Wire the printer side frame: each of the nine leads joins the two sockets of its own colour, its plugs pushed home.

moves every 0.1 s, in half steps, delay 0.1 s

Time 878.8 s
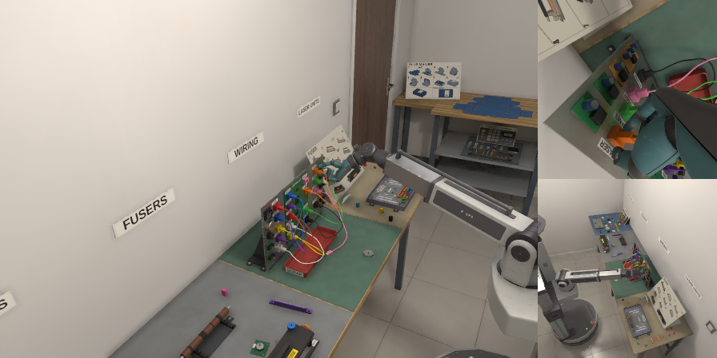C528 R545707658401491513491599496013t515525622i515571623m507535583r491531577l482531566e612688631

Ri500499500
hold
R500500500
R502502502
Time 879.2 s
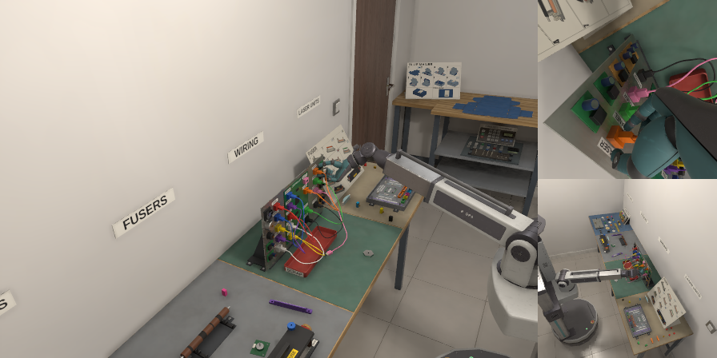C528 R545707658401491513491599496013t515525622i515571623m507536586r491532580l482532570e612688631

R505506503r500500499
R513504506r500499499
R526502510
R538498509r500499499
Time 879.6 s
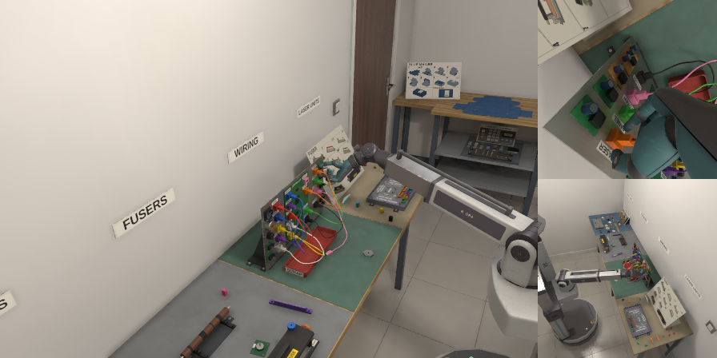C528 R547707659401491513491599496013t515525622i515570623m507536586r491532579l482532570e615688632

R544496506
R537494501
R525496502r500500499
R511498502
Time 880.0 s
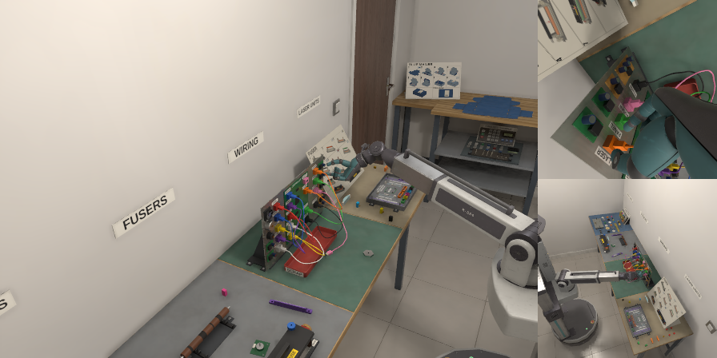C528 R555707660401491513491599496013t515525622i515570623m507536586r491531579l482532570e621688632

hold
hold
hold
hold
B496501500
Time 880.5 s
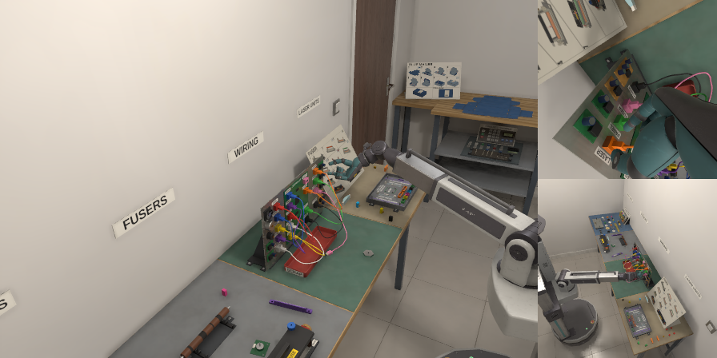C528 R556706660401491513491599496013t515525622i515570623m507536586r491532579l482532570e623688632

B484503500
B470505500
B463507500
B467506500
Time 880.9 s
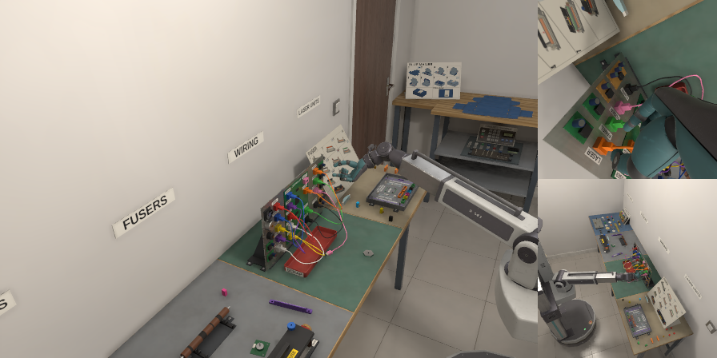C528 R566706654401491513490599496013t515525622i515570623m507536586r491532579l482532570e632687626

B481504500
hold
hold
hold
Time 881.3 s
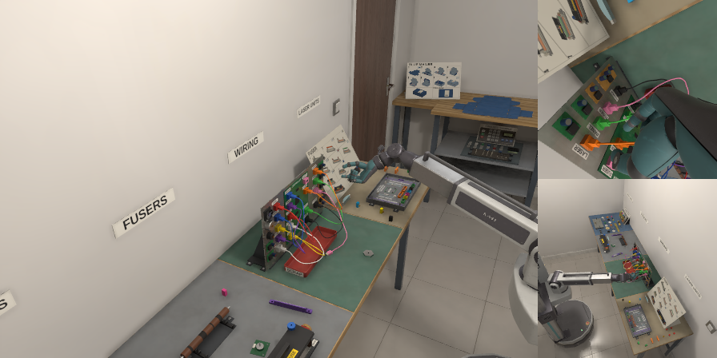C528 R569707652401491513491599496013t515525622i515570623m507536586r491532579l482532570e636688624

hold
hold
hold
hold
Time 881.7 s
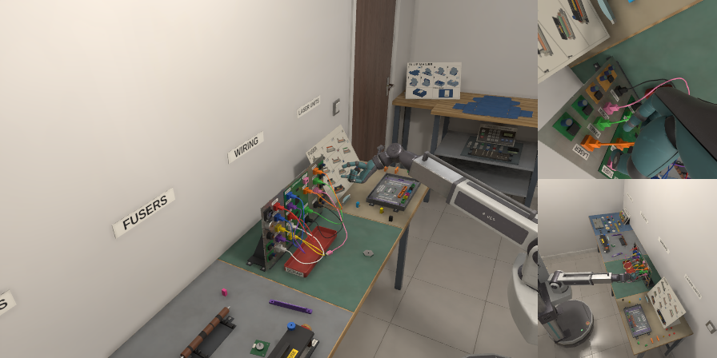C528 R570706652401491513491599496013t515525622i515570623m507536586r491532579l482532570e636688623

R506496497504496491500
R515488493511492482500
R518484489516490475500
R520484488517488471500
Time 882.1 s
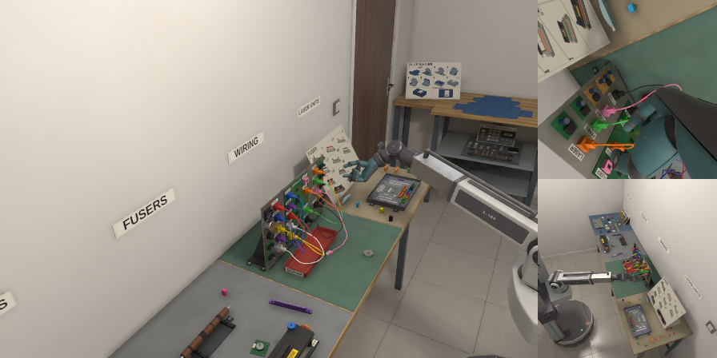C528 R573705650400502508502600503013t515525622i515570623m507536586r491532579l482532570e636682622

R520484488517488471500
R522482488517488471500
R522482488517488469500
R520482488517488471500
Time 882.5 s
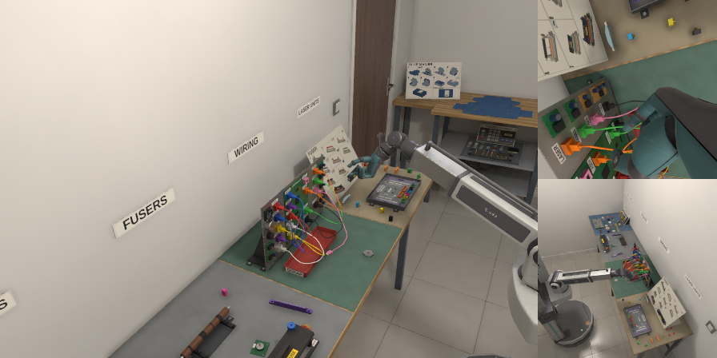C528 R577702647402521501521597515013t515525622i515570623m507536586r491532579l482532570e635674621

R518484487517488471500
R516486485519488470500
R513488481519486472500
R510492478520484474500
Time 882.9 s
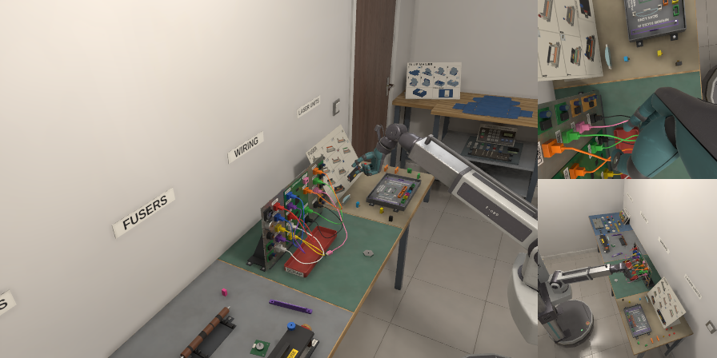C528 R582699643411545496541585533013t515525622i515570623m507536586r491532579l482532570e632663615

R506498475522484476500
R501502473523482480500
R495506470523480482500
R492508469523478484500
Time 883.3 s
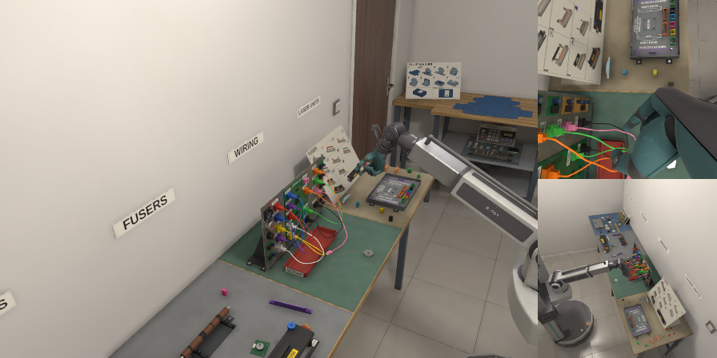C528 R584700637420559493548571552013t515525622i515570623m507536586r491532579l482532570e628661607

R492510467523478484500
R494510469523478484500
R492510469523478484500
R492510469523478484500
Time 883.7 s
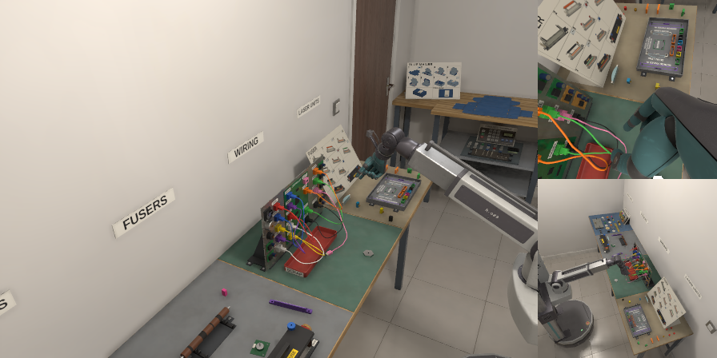C528 R583702630429570492545554571013t515525622i515570623m507536586r491532579l482532570e625664596

R492510469523478484500
R492508467523478484500
R492510467523478484500
R492510467523478484500
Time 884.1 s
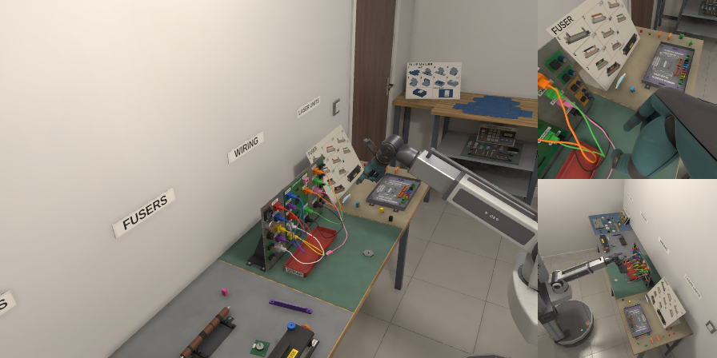C528 R582705623440580495537534586013t515525622i515570623m507536586r491532579l482532570e623666586

R492512467524478486500
R492514467524478486500
R490522465522476486500
R486532466520474488500
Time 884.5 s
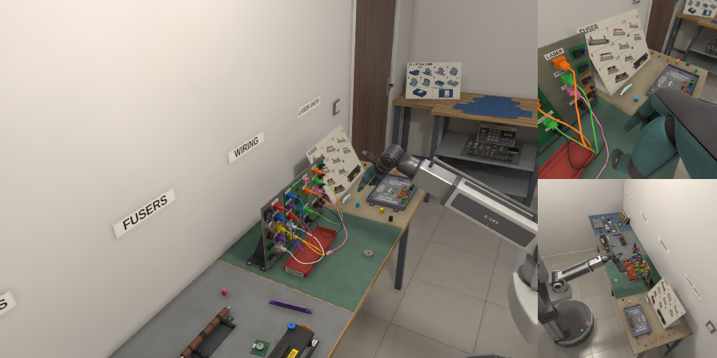C528 R581708617449586500526516595013t515525622i515570623m507536586r491532579l482532570e622670578

R480548469517472493500
R474562470512468498500
R471576473509466503500
R469586475505464505500
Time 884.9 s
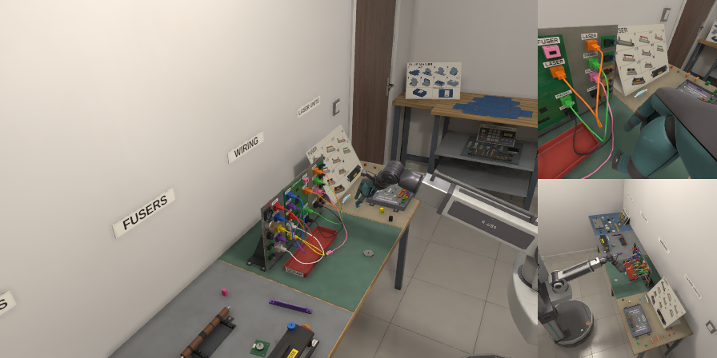C528 R575721609452588498501503600013t515525622i515570623m507536586r491532579l482532570e623685570

R467590477503464506500
R468590479501468508500t500501501i500496500
R471584483501474508500t500504501
R476578490501480506500t500504500
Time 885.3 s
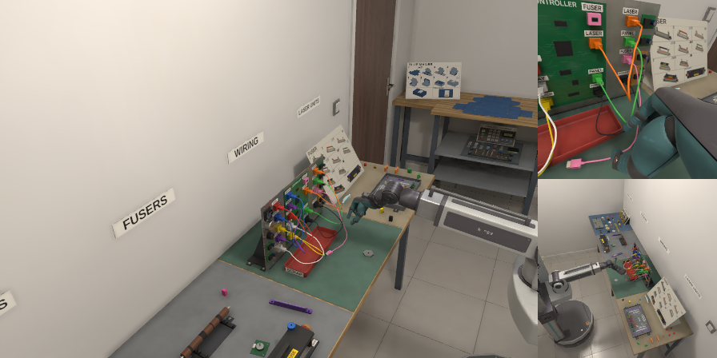C528 R569738604450586489479500598012t515525622i515568623m507536586r491532579l482532570e624698570

R479570496499486504500t500505499i501493499r500500499
R482562499497492505500t500502500i500499500
R486546502499496504500
R492528501498498502500
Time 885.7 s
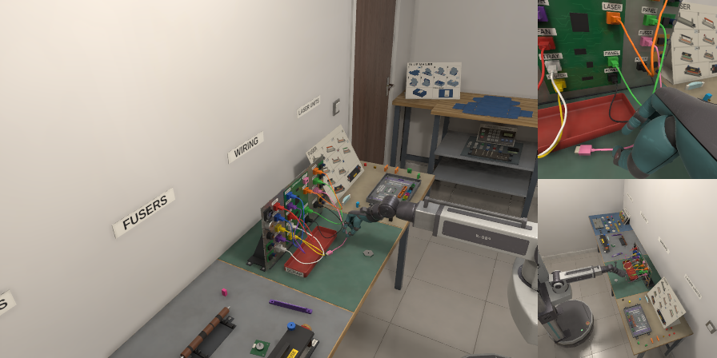C528 R564754603448584484470500595006t515529622i515565623m507536586r491532579l482532570e623713572

R496512501
hold
hold
R487510498500502502500
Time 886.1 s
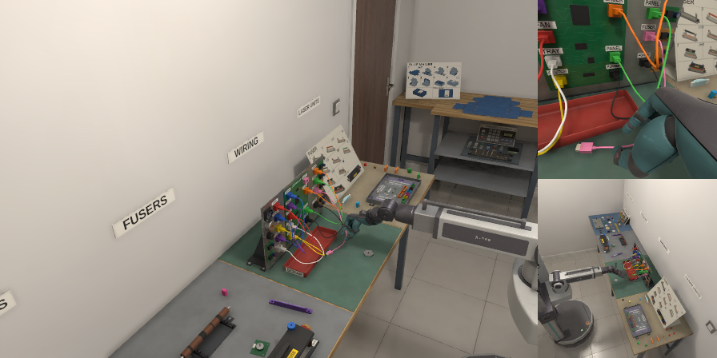C528 R564755602448584484470500595006t515529622i515565623m507536586r491532578l482532570e623714572

R475518494500504502500
R464526490498506502500
R457532487499508504500
R465536488499508504500
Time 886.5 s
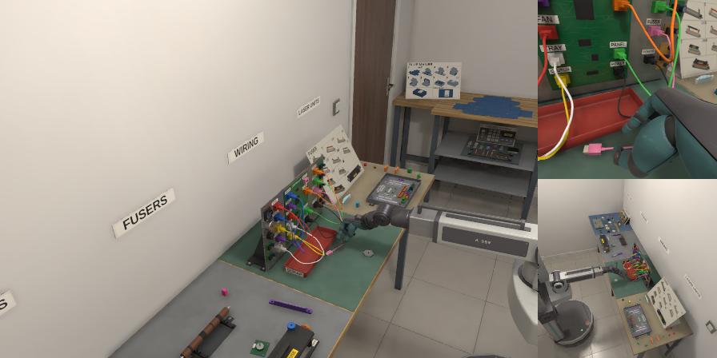C528 R557760600446583486474500596006t515529622i515565623m507536586r491532578l482532570e616719570

R477536494
R487534498
R494532499
R498526500
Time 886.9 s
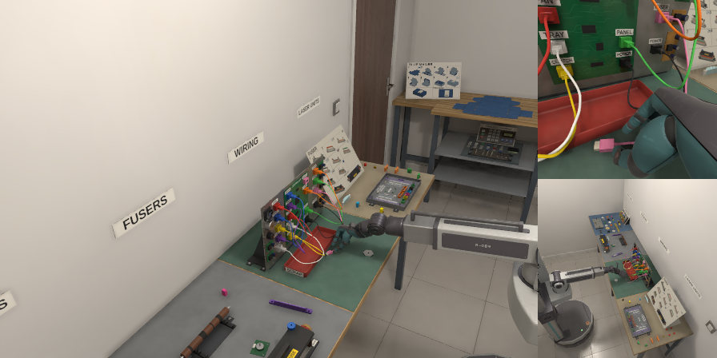C528 R553768599445582486476500597006t515529622i515565623m507536586r491532578l482532570e613726569

R502520500
R509512494
R516504489
R520502486t498498500
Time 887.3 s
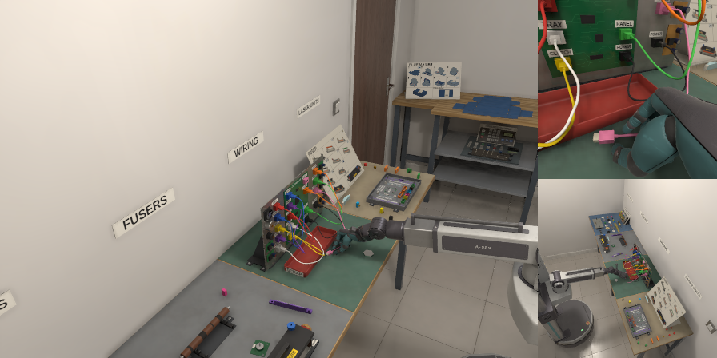C528 R555770598444582486476500597004t517532622i515565623m507536586r491532578l482532570e614728568

R520502486t497497500
R518502489t496496500
R515500491
R507500495t496496501
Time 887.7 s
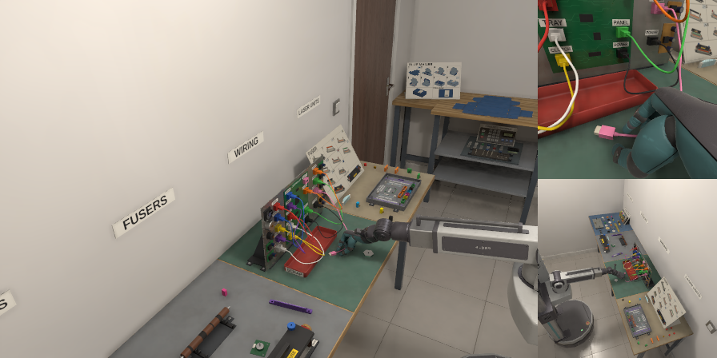C528 R559770596444582486476500597005t517531621i515566623m507536586r491532578l482532570e618728565

R502502498t496496501
hold
Rt496496501
R498502502t496494501i500502500
R493500507498490502500t496492501i500503500
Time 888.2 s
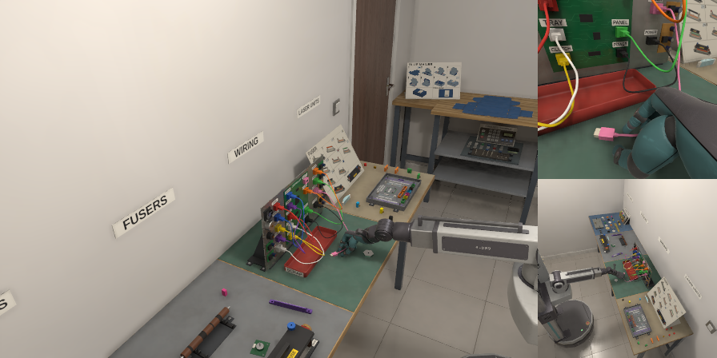C528 R559770595445582486476500597006t516530621i515566623m507536586r491532578l482532570e619728565

R488498510497480507500t496492501
R483500507497476509500t497492501
R478502500497476509500
R477506496497478507500
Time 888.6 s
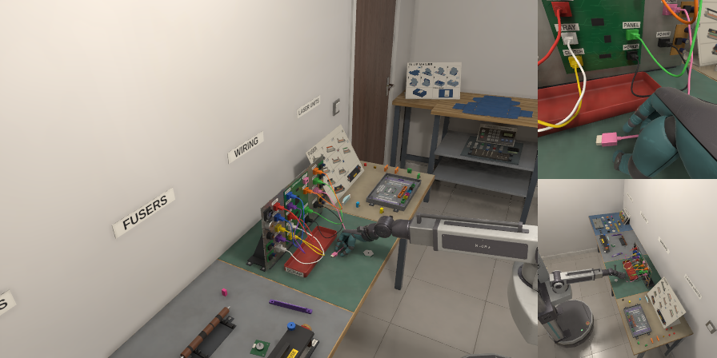C528 R556770596443579476460500592013t512524622i515568623m507536586r491532578l482532570e620729571

R481510495497482507500t501498501
R487514496499488504500t501499501
R494516499t501500501
R494516499
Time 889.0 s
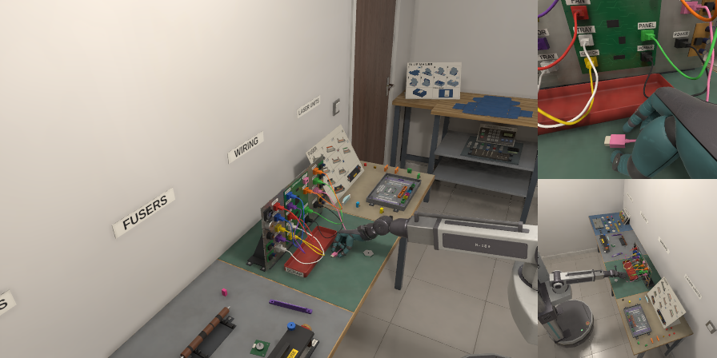C528 R554770595444577469452500588013t516524622i515568623m507536586r491532578l482532570e619730575

Rt498500500
Rt497501500i500501500
Rt498510497i501493499m500499498r500499497l500500499
Rt499518495i502485497m500498496r500499496l501499496
R494510499500492500500t499522493i502481496m500498496r500499496
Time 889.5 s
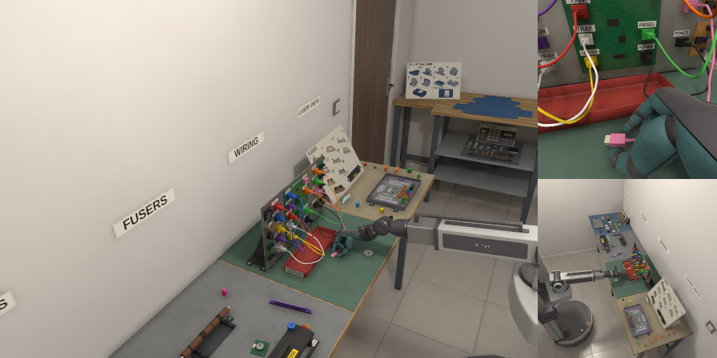C528 R554771595443577470452500588009t518528621i516567623m507536585r491531577l482532569e619731575

R493510497500482498500m500498496r500499496l502499496
R495510497500476498500t500506498i502487497m500498496r500499496l502500496
R493510495498472498500t499497501i501496499m500499496r500499496l501500496
R493510495498470498500t499494502i500501500m500499496r500499496l501499496
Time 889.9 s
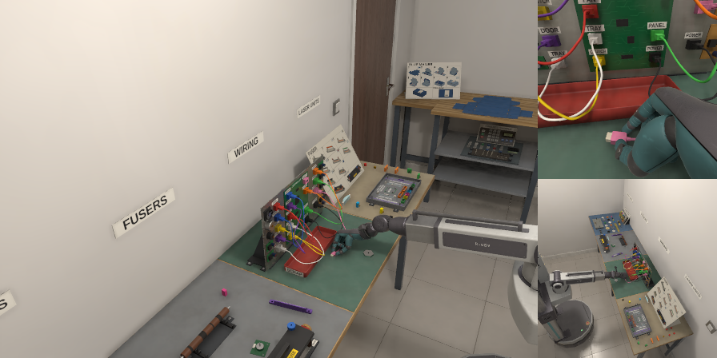C528 R554771595449577462439499579000t517536619i516563622m507533579r492530572l484531563e619731580

R493508495498474498500i499502500m500500497r500499496l500500498
R493508497498484498500t498495502i499503501m500501499r500500497l500500502
Rm500501502r500501500l499501504
Rt499495501m500501504r500501502l500501505
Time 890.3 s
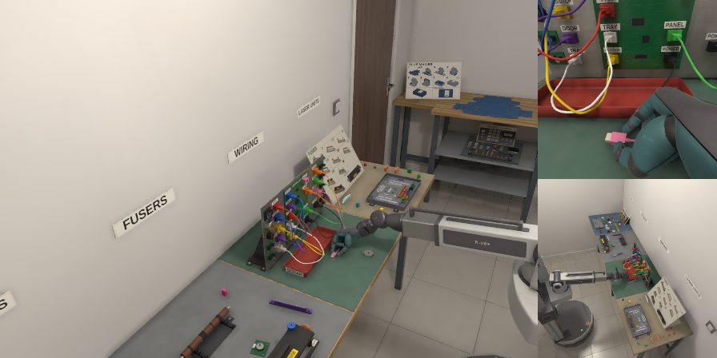C528 R554771595454577456430499572000t517534620i516564622m507534578r492530570l483531562e618731585

Rt499497501i500501500m500501504r500501503l500501505
R495510497500496500500m500501504
R495510495500490500500t498495501i499503500r500500502l500501503
R493510493500484498500t499500501i500499500m500501502l500501503
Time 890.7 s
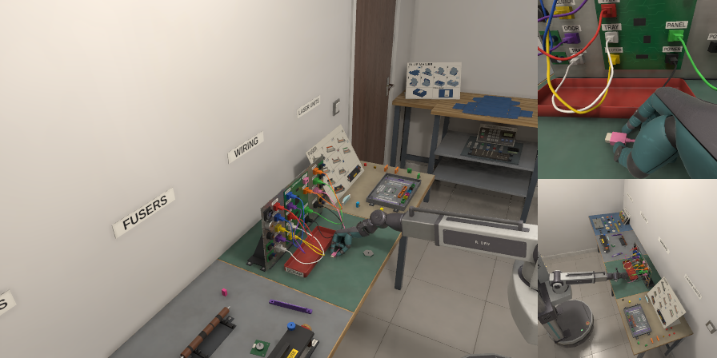C528 R554771595455577454428499569001t517534620i516564622m507535582r492531574l483531566e618731586

R493510493498486498500t499505500i501493499r500500499l500500501
Rt500510497i502487497m500499496r500499496l501499497
Rt500512496i502485496
Rt500513496i502484496m500498496r500499496l502500496
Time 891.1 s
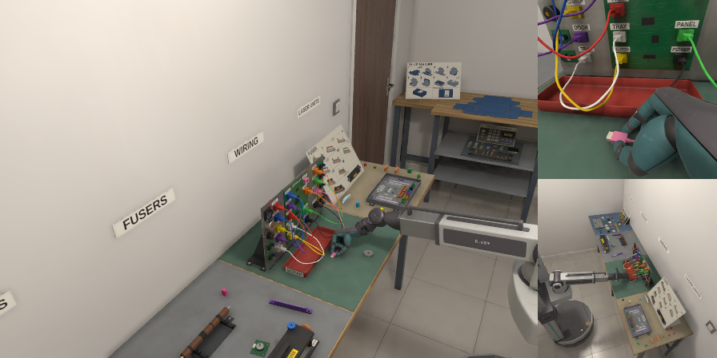C528 R553771594458576451424499565000t517536620i516562622m507534580r492530572l483531565e617731588

Rm500499496r500499496l501500496
R497508496m500499496r500499496l501500496
R500498498t500513496i503484496m500499496r500499496l501500496
R502486498500500498500m500499496r500499496
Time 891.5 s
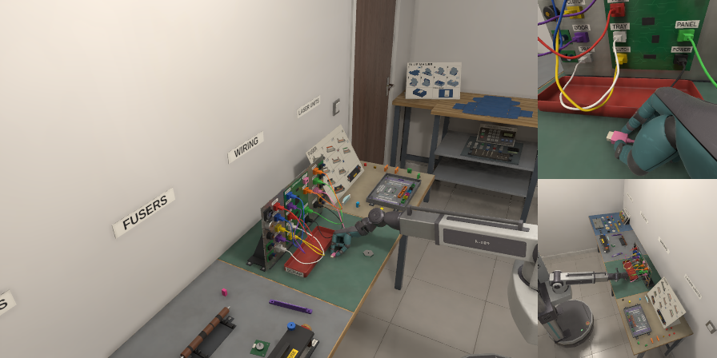C528 R553771594458576451424499565000t517536620i516562622m507533576r492529569l483531560e617731588

R502468502t500512496i502488497m500499496r500500496l500500497
R505458503t501510497i500496499m500500496
R505466503t501509497i499498500l501500500
R502478502t502509497m500501500r499501498l501500501
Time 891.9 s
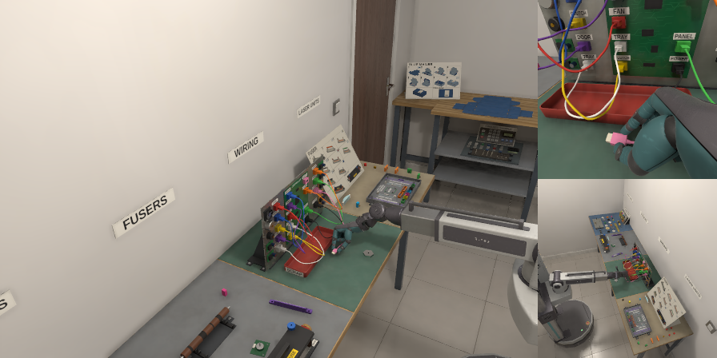C528 R554763594458577451424500565000t515534622i516561622m507532571r492529565l483531557e618725588

Rt502508497i500496499l501500502
Rl500500502
hold
hold
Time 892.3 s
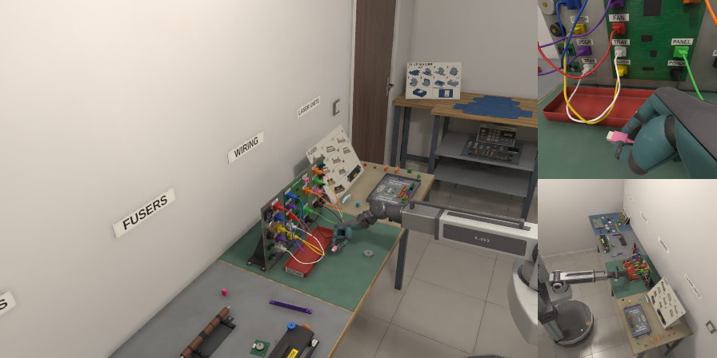C528 R554762594458577451424500565000t517536621i516563622m507533572r492529565l483531558e618724588

R507484503502508500500i501492498r500500499
R513468504502518498500i501491498r500500498l501500501
R519452503502528498500t500507497m500499499l501500500
R523442506502534498500
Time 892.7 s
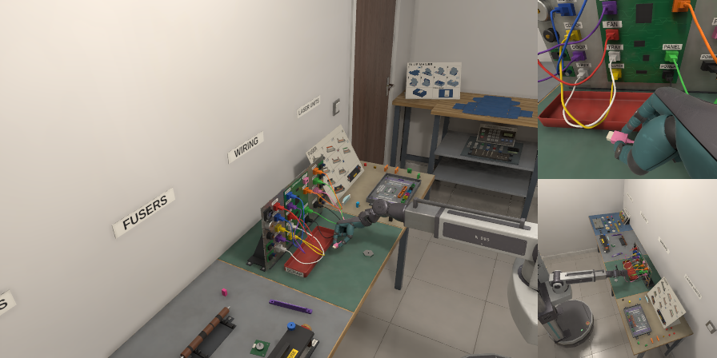C528 R557756595453578457433500574000t517536621i516562622m507533572r492529565l483531558e621718583

R523440506502536498500t500509497i501491498m500500498
R520442509502536498500t501511496i502489497m500500499
R518442511502536500500t502513495i502487497
R517444513502538500500t502515494i503485496
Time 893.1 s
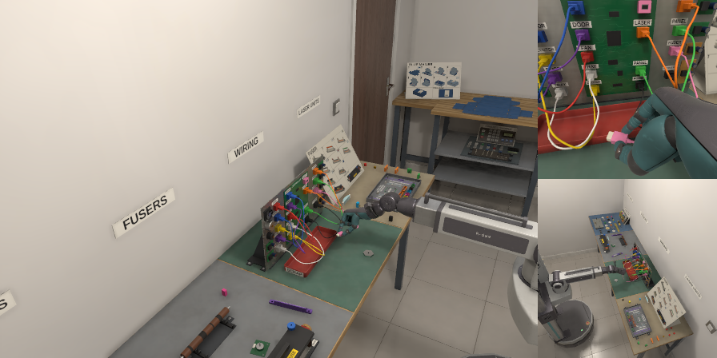C528 R561743597445579472455500589000t517536621i516562622m507533570r492529565l483531557e625707574

R513448514500538500500t502517493i503483495
R511450514500538500500t502518492i503481494
R511450516500536500500
R509450519500536500500
